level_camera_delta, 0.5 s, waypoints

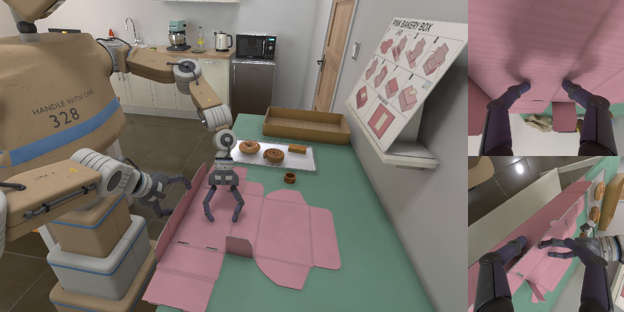R -143 482 551, 45 72 53, 48 -70 54, 62, tips 0 -41 146, 0 38 147. L -20 555 552, 0 86 -51, 100 0 -1, 52, tips 0 35 146, 0 -34 146. Base. Camera 573, 1 52 86, 100 -2 0

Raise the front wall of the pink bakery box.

R545512490499494500493t500507499i500500500 L498511501501500499514t500504500i500491502 B500500500
